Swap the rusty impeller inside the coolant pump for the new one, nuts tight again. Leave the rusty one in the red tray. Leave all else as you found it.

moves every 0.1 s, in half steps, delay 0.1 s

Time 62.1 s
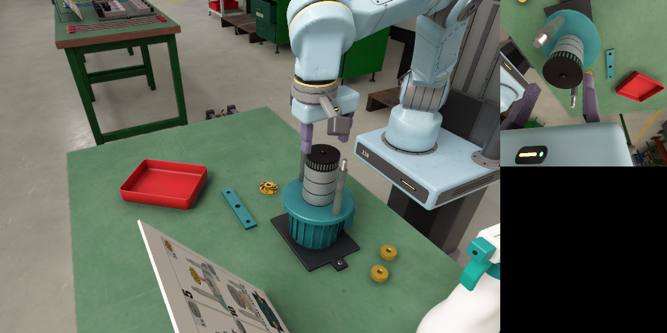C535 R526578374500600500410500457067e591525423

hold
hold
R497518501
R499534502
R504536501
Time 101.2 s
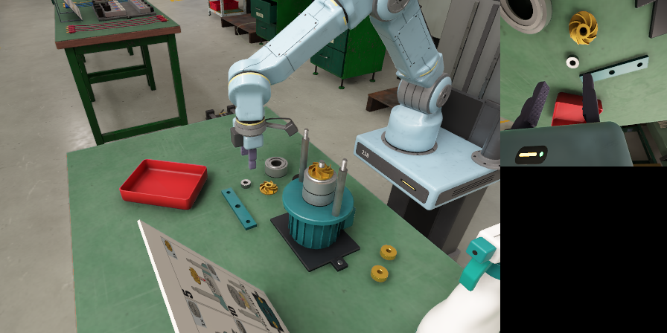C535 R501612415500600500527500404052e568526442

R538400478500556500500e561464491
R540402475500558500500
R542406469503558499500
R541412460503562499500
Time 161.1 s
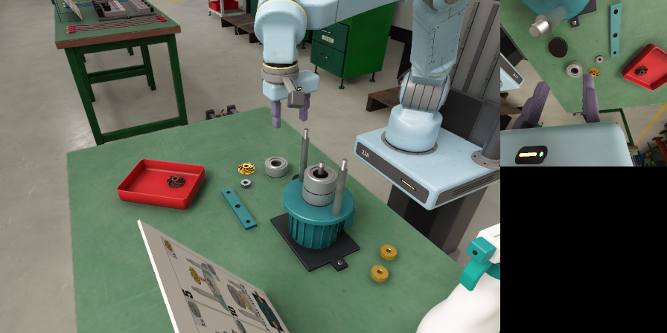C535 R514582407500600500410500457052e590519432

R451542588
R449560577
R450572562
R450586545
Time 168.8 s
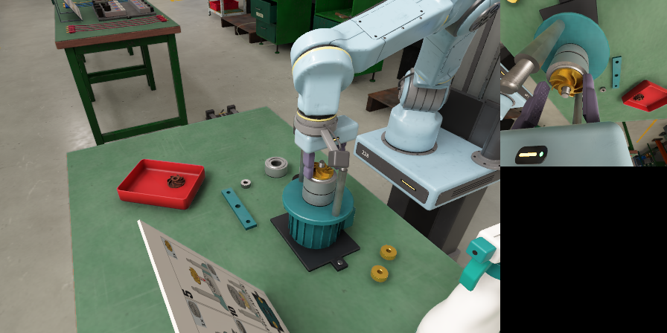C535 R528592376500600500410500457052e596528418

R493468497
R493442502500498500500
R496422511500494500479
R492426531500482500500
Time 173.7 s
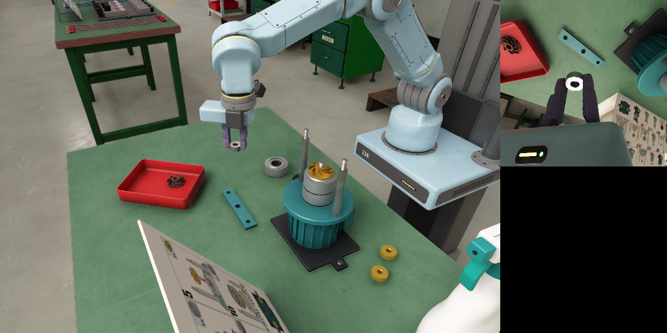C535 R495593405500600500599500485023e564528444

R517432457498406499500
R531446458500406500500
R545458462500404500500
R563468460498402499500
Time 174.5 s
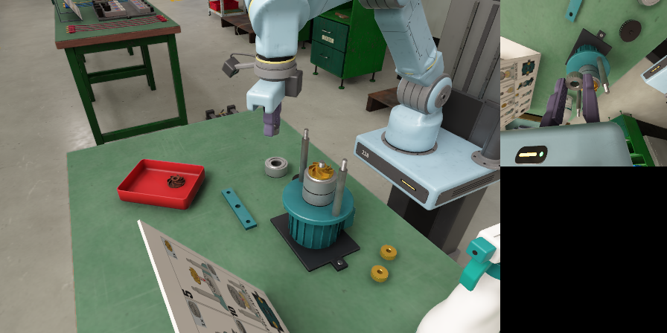C535 R514573387500600500529500596023e572522445

R579522473498422499500
R552532482500448500500
R528536489501474498500
R510526497501490498500
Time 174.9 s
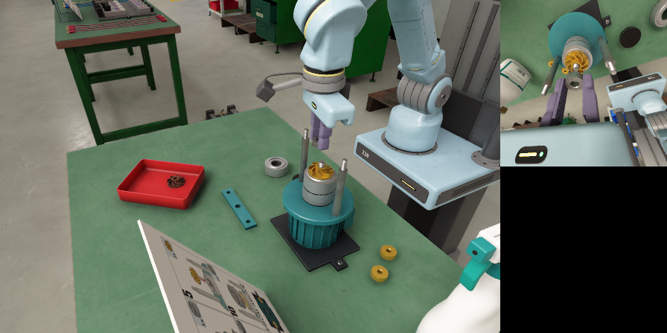C535 R530577381499600500474500596023e578517447

R502510501
hold
hold
R498510499
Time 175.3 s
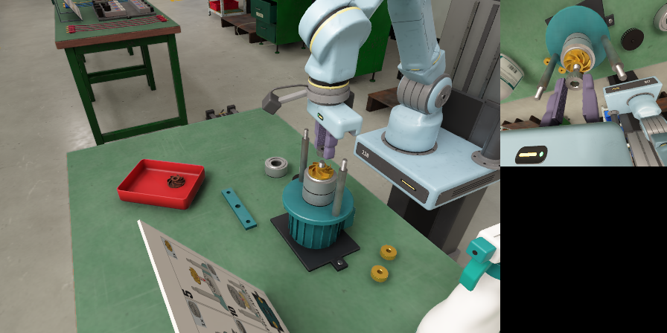C535 R532581381500600500469500595023e578517447

R500522500
R500524500
R500516500
R500514500
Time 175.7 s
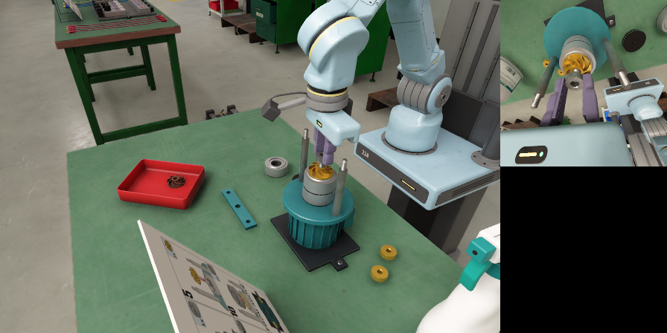C535 R532584381500600500469500595023e577518447

R500514500
R500510500
hold
hold
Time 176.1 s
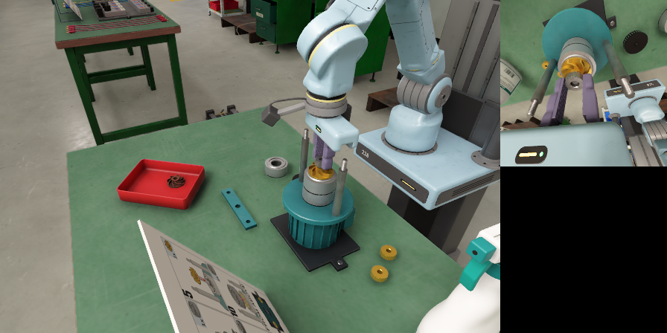C535 R531587381500600500469500595023e576518447

R503502499500530500500
R506500500500564500500
R509500499500586500500
R510500497500600500500e528492483
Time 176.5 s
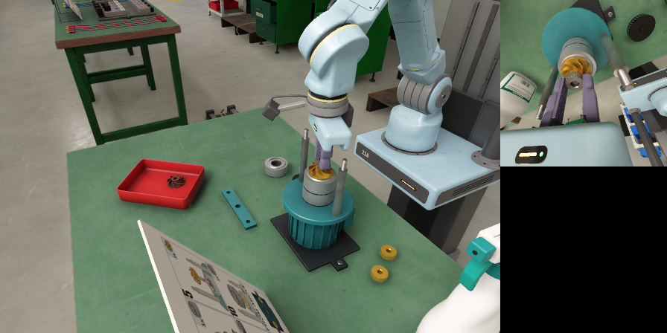C535 R532587381500600500500500600023e578517446

R510500495500606500500
R508500495502608501500
R507500492502608501500
R505500491502608501500
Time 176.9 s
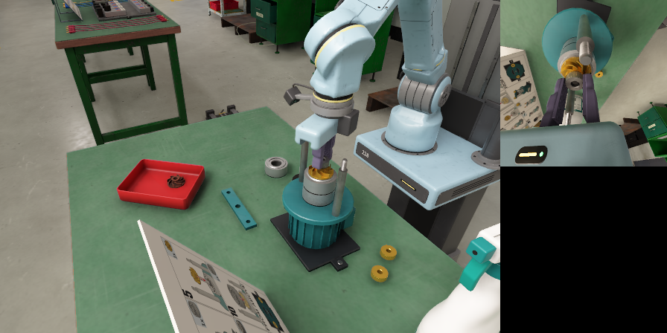C535 R534587380500600500571500571023e583516443

R504500491500608500500
R502500490500606500500
R500500489502606501500
R498500489502606501500
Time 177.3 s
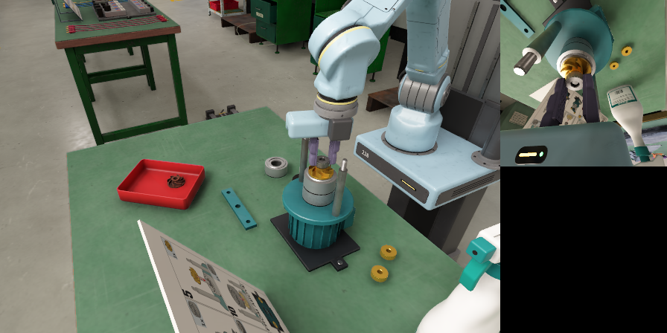C535 R535587378500600499600500498023e587516439

R495500490500608500500
R493500491500610500500
R490500492502612501500
R490500494500614500500
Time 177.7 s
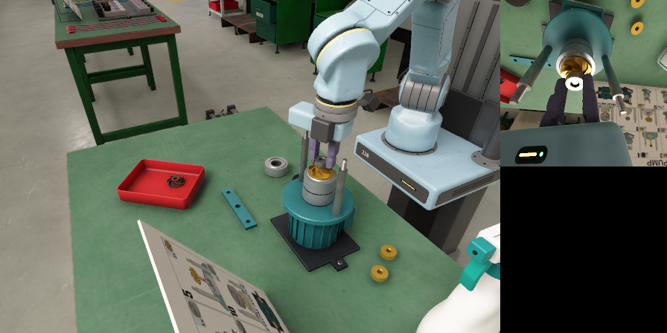C535 R535587376500600500567500426023e590518434

R489500496500612500500e516514470
R488500498503612499500
R487500499500612500500
R488500504500614500500
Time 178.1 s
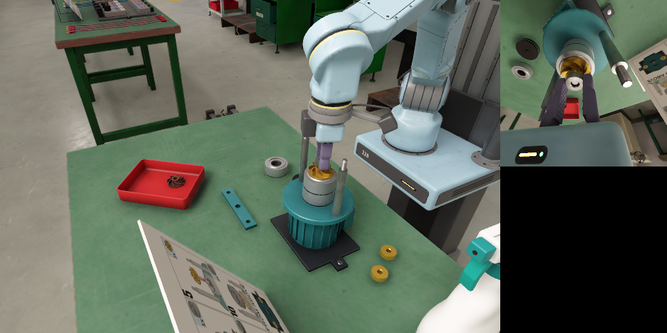C535 R532587375500600500489500401023e593521428

R488500504502612501500
R489500506502612501500
R490500509500614500500
R492500510500612500500
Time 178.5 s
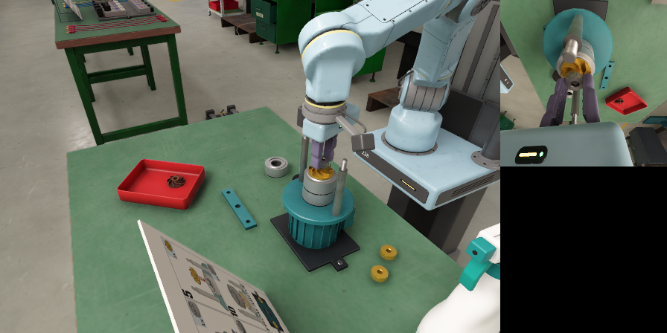C535 R530587376500600500418500443023e596523423

R496500511500612500500
R498500512500614500500
R500500511501614498500e526520467
R502500511501614498500
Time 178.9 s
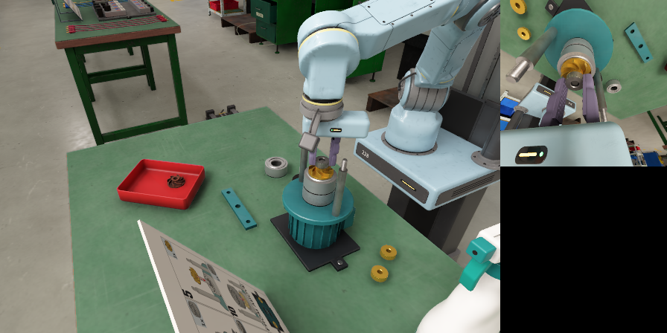C535 R530587379500600499403500523023e600526418

R503500510502612501500
R505500508502612501500
R504500506500604500500
R505500504500590500500
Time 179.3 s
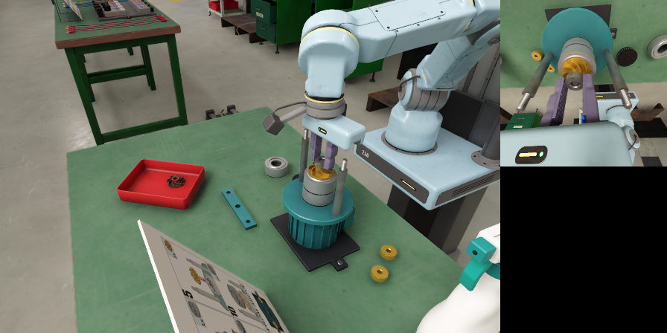C535 R531587381500600500452500588023e606531411

R503500503502560501510
R499500504500528500508
R497500503500490500500
R495502502500454500500
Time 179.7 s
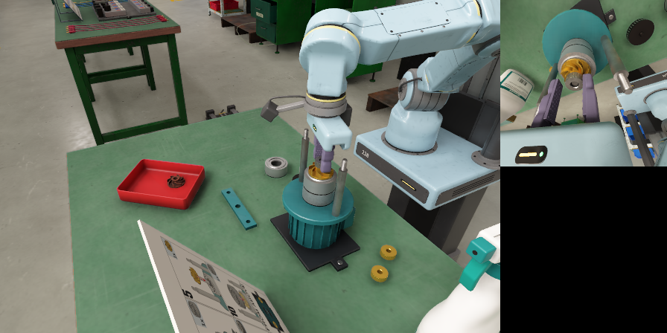C535 R532587381500600500485500599031e609535407

R492500499500424500500
R488500498500402500500
R488500491500390500500
R492500488498386499500
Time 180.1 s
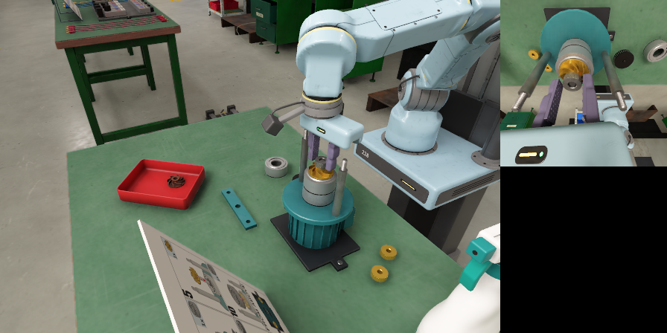C535 R530587381500600500431500572031e605530412

R494500487498386499500
R497500486498386499500
R499500485500386500500
R501500485499386502500
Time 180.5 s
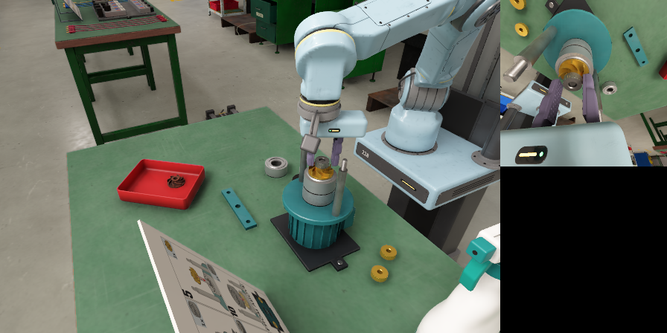C535 R529587378500600500400500495031e599526418

R507500488498388499500
R509500488500388500500e486492518
R510500491500386500500e489492517
R514500492500386500500
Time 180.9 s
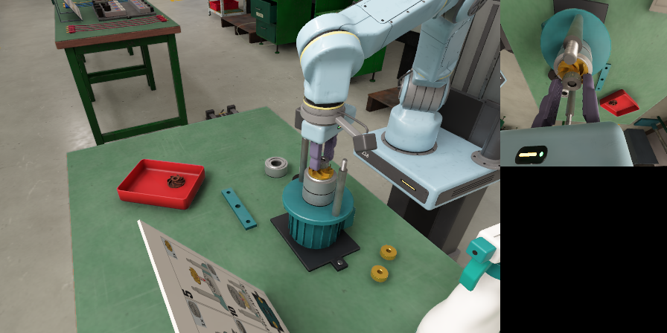C535 R530587375500600500437500422031e595523423

R514498497500386500500
R515500499500388500500
R515500501500386500500
R513500505500386500500
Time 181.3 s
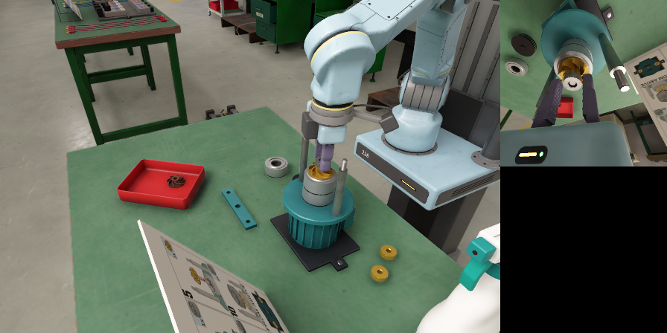C535 R533587374500600500518500402031e592521428

R512500507498388499500
R511500511498386499500
R508500512500388500500
R506500513500388500500
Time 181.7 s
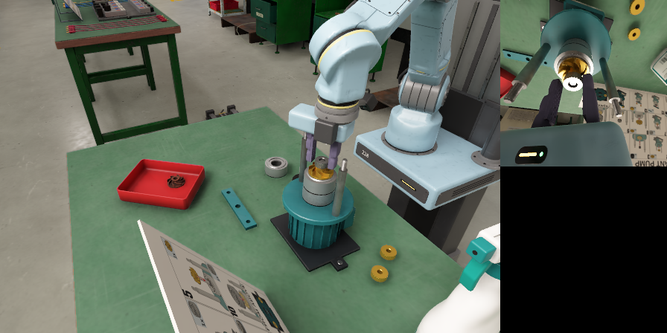C535 R536587376500600500586500449031e590518434

R501500513500390500500
R499500515500392500500
R498498512500394500500e490494520
R496498511498394499500e489496517
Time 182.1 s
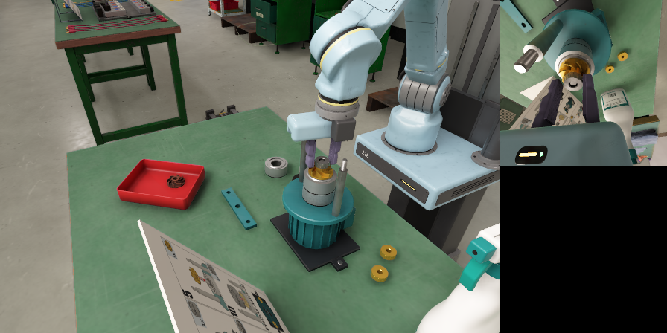C535 R536587379500600500596500528031e586516440

R494500510498396499500
R489502511500396500500
R488500508500396500500
R488500504498398499500
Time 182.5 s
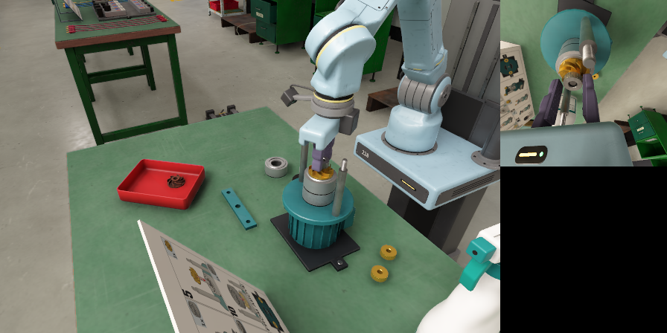C535 R534587381500600500547500588031e583516444

R487500501498398499500
R487500499500406500500
R490500498500418500469
R495500496500446500500
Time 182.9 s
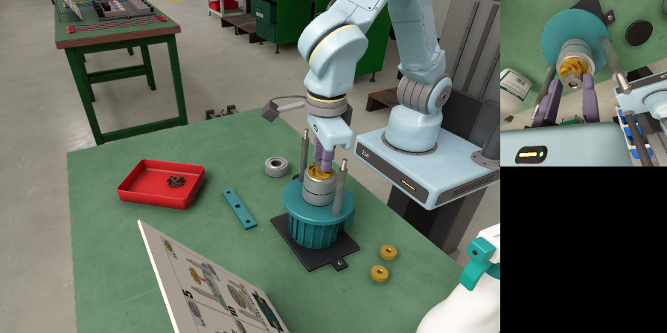C535 R532587382500600500478500597031e578517447

R500500496500478500500
R501500498
R501500498
R501500498500500500500
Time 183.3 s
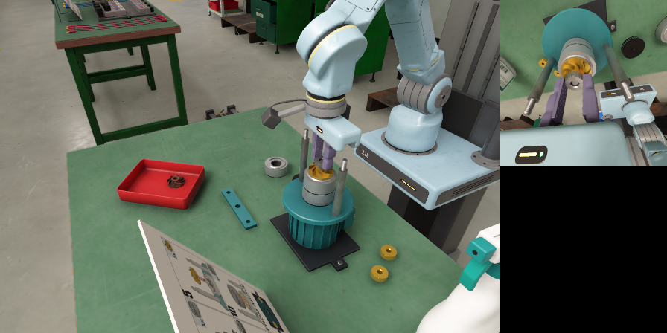C535 R531587381500600500461500592023e576518447

hold
hold
R503500499500522500500
R504498500500554500500
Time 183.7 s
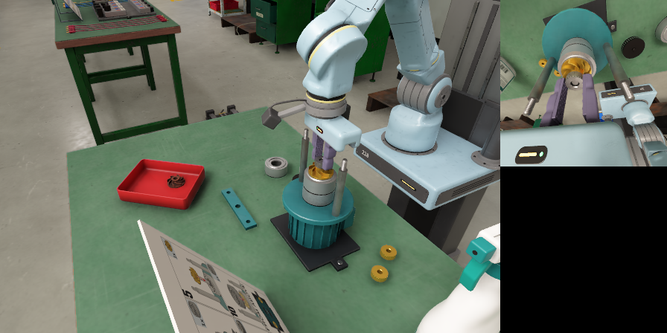C535 R531587381500600500463500593023e576518447

R506498500500578500500
R509498499500594500500
R510498497500602500500
R508498495502606501500
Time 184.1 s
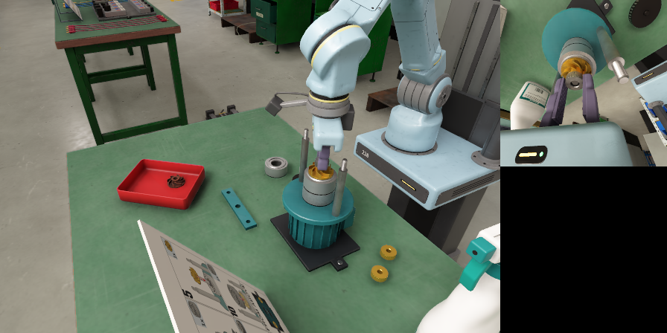C535 R533587381500600500522500597023e579517446

R509498493502606501500
R507498492502606501500
R506498490502606501500
R504500489502606501500
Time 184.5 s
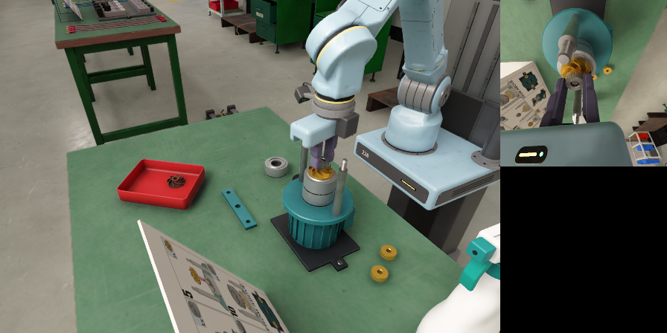C535 R535587380500600500585500553023e584516442

R502500488500608500500
R498500489500610500500e520506471
R496500488500610500500
R494500489502608501500
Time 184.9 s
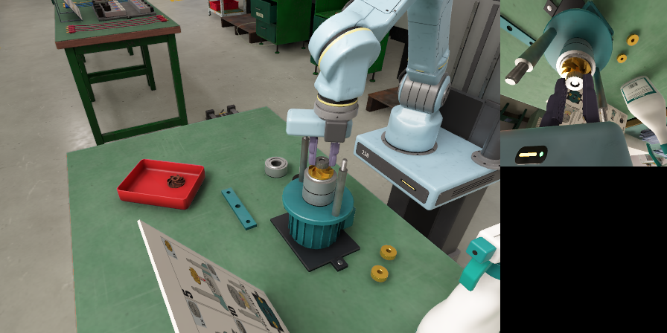C535 R535587377500600500597500475023e588517437

R493500491500608500500
R490500492500612500500
R488500493500614500500
R487500495500614500500
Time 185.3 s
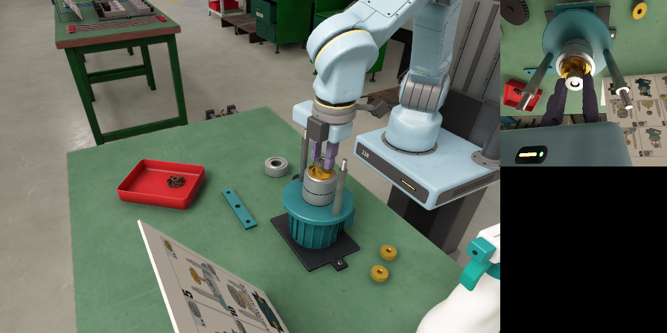C535 R534587376500600500548500412023e591519432

R486500497502616501500
R487500501502614501500
R486500503500614500500
R487500506500616500500e517514472
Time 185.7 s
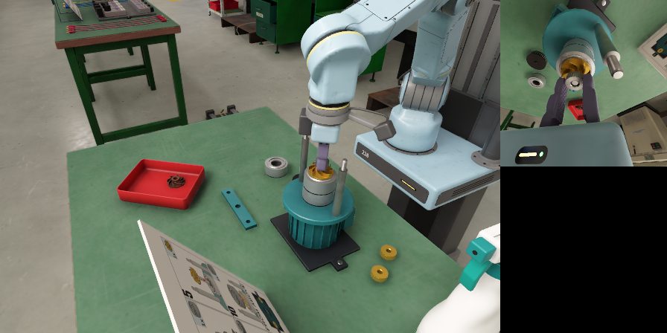C535 R532587375500600500465500407023e593521427

R489500506502614501500
R492500510502614501500
R494498510500616500500
R496498511500614500500
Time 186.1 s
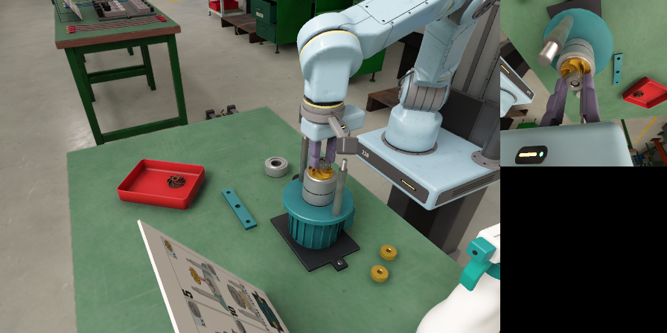C535 R530587377500600500406500466023e597524421

R498498510502614501500
R500498511502614501500
R503498510500614500500
R503498508500614500500e529526464
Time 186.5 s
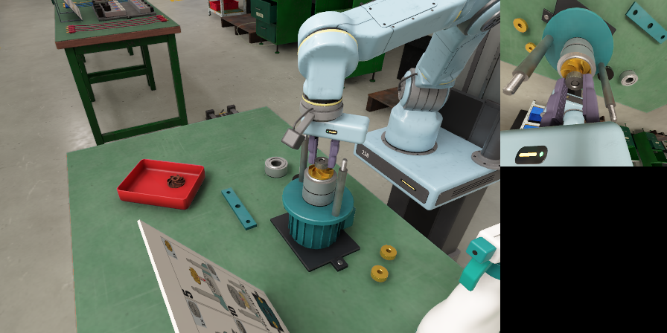C535 R530587379500600500413500549023e602527416

R506498507500614500500
R507498505501602503500
R505498504501584503510
R501498503499550502508
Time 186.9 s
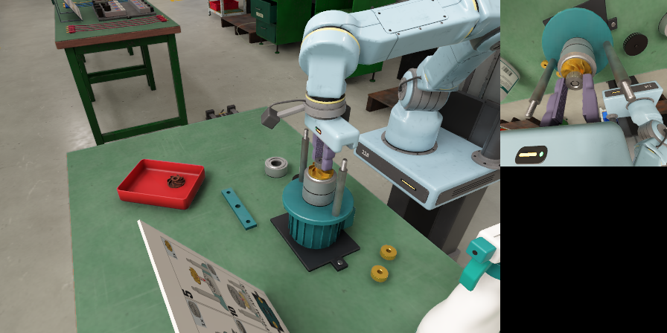C535 R532587381500600500473500596023e608533409

R501500503500518500500
R497502503500478500500
R493502502500444500500
R489500500500416500500
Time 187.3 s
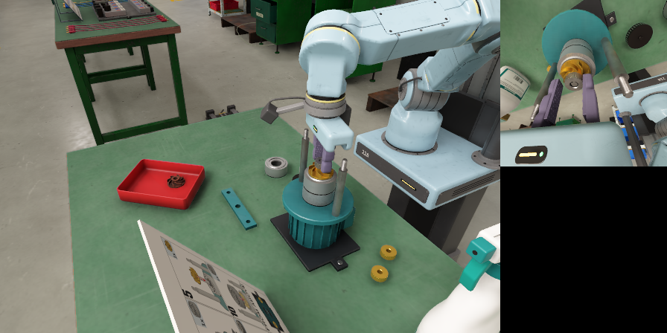C535 R531587381500600500475500597031e609534407

R490500494500398500500
R489500489500390500500
R492498488500386500500
R494500487498386499500
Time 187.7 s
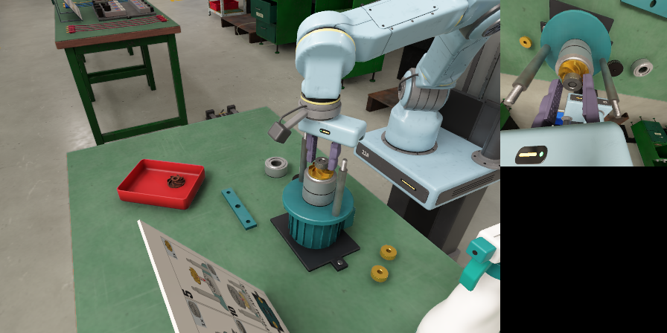C535 R529587380500600500415500552031e603528414

R497500486498388499500
R501500485500386500500
R505500487500386500500
R508500486498384499500
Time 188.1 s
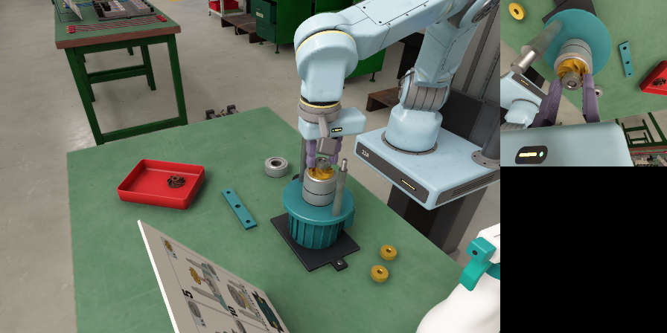C535 R529587377500600500405500470031e597525420

R509500488498386499500
R512500492500386500500
R513500494500386500500e491492518
R514500497500386500500
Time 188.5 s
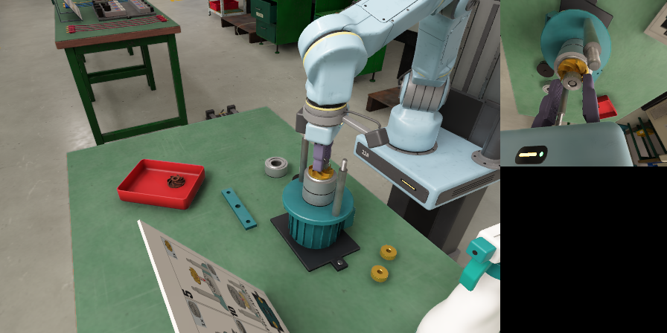C535 R531587375500600500461500408031e593522425

R516500498500388500500
R514498503498386499500
R513500505498386499500
R512500509500386500500
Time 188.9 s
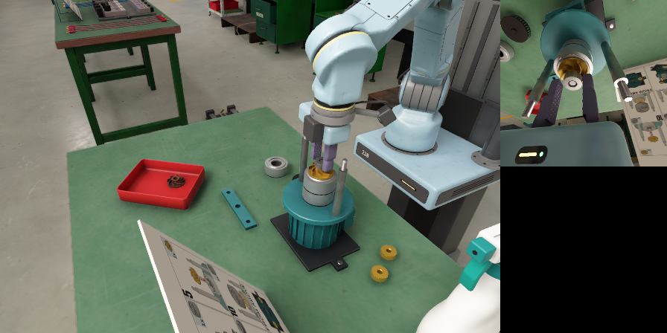C535 R534587375500600500543500410031e591520430

R511500511500388500500
R508500512500388500500
R506498513498388499500
R501500513498390499500
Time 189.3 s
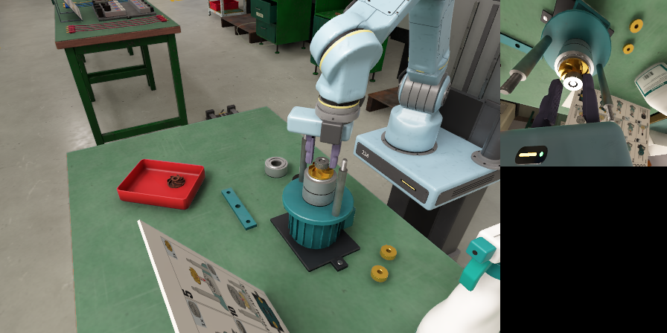C535 R536587377500600500596500472031e588517436

R499500515500392500500
R498500512500394500500
R494500510498394499500e487496517
R491500512498396499500e487498517
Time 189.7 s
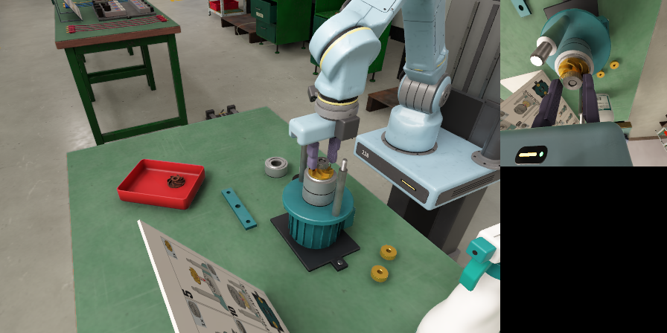C535 R536587380500600500586500551031e585516441

R490500509498396499500
R489500506500396500500
R486500503500396500500
R489500502498400499500
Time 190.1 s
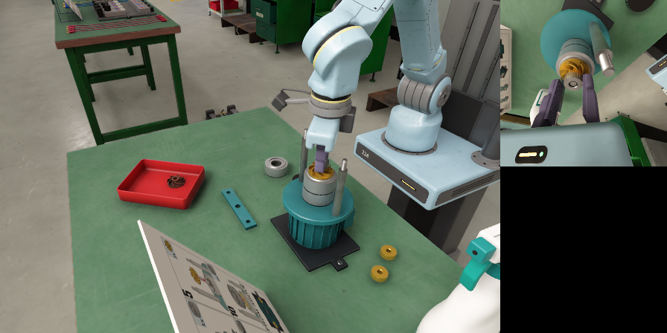C535 R533587381500600500525500597031e581516445

R487500501498410499500
R490500498500426500469
R496500494500456500500
R500500494
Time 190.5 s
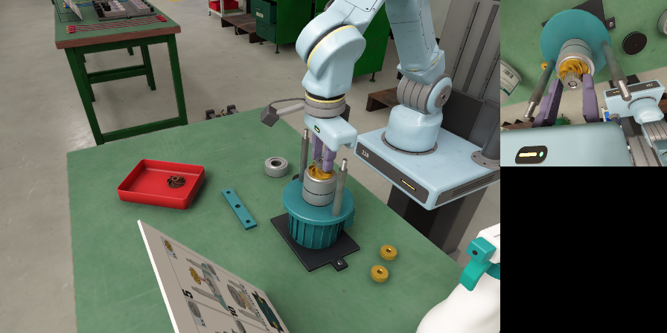C535 R531587381500600500465500594028e576518447

R501500498
R501500498500500500500
hold
hold
